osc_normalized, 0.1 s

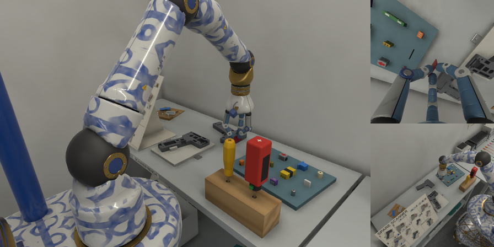R 563 81 891, 0 1 -100, 5 100 1, 10, tips 0 -7 145, 13 9 146, -13 9 146. Base. Camera -70 -424 1303, 57 71 -42, 77 -64 -5

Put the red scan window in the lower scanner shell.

[-0.047, 0.125, 0.015, 0.000, 0.004, 0.012, 1.00, 0.000, 0.007, -0.004, 0.000, 0.000, 0.000, 0.000, 0.000, 0.000, 0.000, 0.000, 0.000]
